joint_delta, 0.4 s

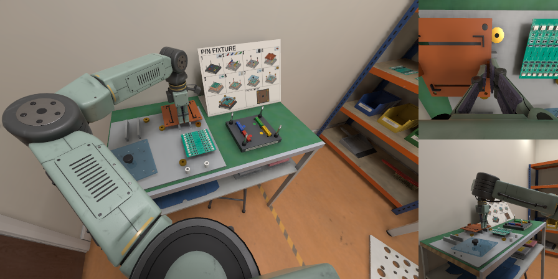R joints -46 108 93 90 72 87 39, 774 -5 55, 0 0 -100, -99 -12 0, 6. Torso joints 555. Base. Camera 233 -15 503, 66 -13 -74, -19 -98 0

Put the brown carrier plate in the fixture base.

R492523475507477521494494
